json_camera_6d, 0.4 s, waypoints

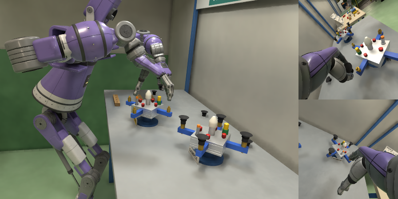R 11 -18 766, -6 95 31, 99 10 -10, 96, tips 15 -12 123, 21 106 124, 4 106 125, -13 107 122. L 69 -66 1218, -5 95 31, -47 -30 83, 9, tips 15 -29 123, 16 -61 125, 6 -45 63, -10 -42 56. Base. Camera 468, 6 -95 -31
{"right": {"position": [0.011, -0.018, 0.766], "rotation": [0.127, -0.299, 0.946, 0.990, 0.097, -0.103], "gripper": 0.096, "thumb": [0.015, -0.012, 0.123], "index": [0.021, 0.106, 0.124], "middle": [0.004, 0.106, 0.125], "ring": [-0.013, 0.107, 0.122]}, "left": {"position": [0.069, -0.066, 1.218], "rotation": [-0.880, 0.103, -0.464, -0.473, -0.298, 0.829], "gripper": 0.009, "thumb": [0.015, -0.029, 0.123], "index": [0.016, -0.061, 0.125], "middle": [0.006, -0.045, 0.063], "ring": [-0.010, -0.042, 0.056]}, "base": [0.000, 0.000, 0.000]}

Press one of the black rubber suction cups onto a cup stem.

{"right": {"position": [0.011, -0.018, 0.766], "rotation": [0.127, -0.300, 0.946, 0.990, 0.097, -0.102], "gripper": 0.096, "thumb": [0.015, -0.012, 0.123], "index": [0.021, 0.106, 0.124], "middle": [0.004, 0.106, 0.125], "ring": [-0.013, 0.107, 0.122]}, "left": {"position": [0.059, -0.045, 1.203], "rotation": [-0.883, 0.096, -0.460, -0.467, -0.293, 0.835], "gripper": 0.000, "thumb": [0.018, -0.043, 0.119], "index": [0.018, -0.045, 0.119], "middle": [0.006, -0.045, 0.062], "ring": [-0.010, -0.043, 0.055]}, "base": [0.000, 0.000, 0.000]}
